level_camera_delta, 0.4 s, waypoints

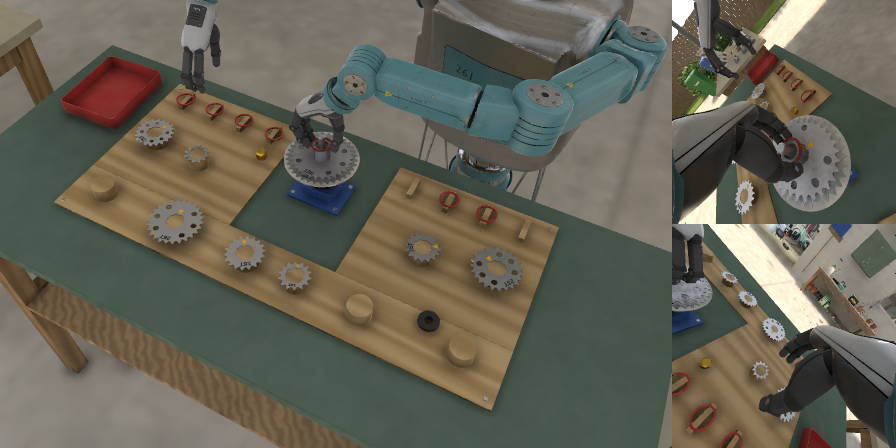R -245 771 983, 0 100 1, -31 0 -95, 68, tips 15 5 124, 24 88 126, 6 89 126. L -14 821 841, 9 99 -7, 88 -11 -46, 39, tips 15 -20 124, 24 -73 125, 6 -74 125. Base. Camera 960, 1 79 62, 100 -2 0

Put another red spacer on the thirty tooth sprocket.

R500500500500500500499t500500500i500500500m500500500 L500507500510500509497t500498500i499501499m500501500 B500500500
